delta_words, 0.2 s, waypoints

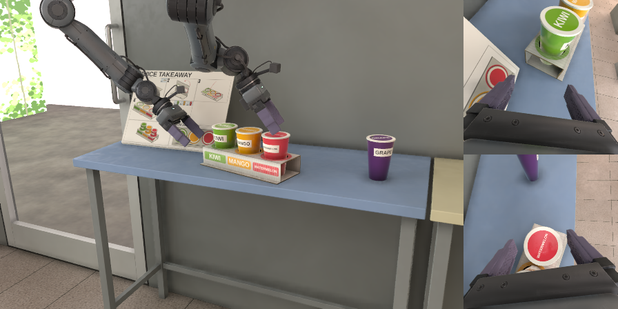R 117 265 1150, 55 83 -11, -20 0 -98, 94. L -136 342 1334, 69 67 -27, -36 0 -93, 94. Base. Camera 411, -1 29 96, 100 3 0

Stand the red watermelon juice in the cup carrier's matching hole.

R left 18 up 39 near 9 tipaway 0 L left 1 B500500500
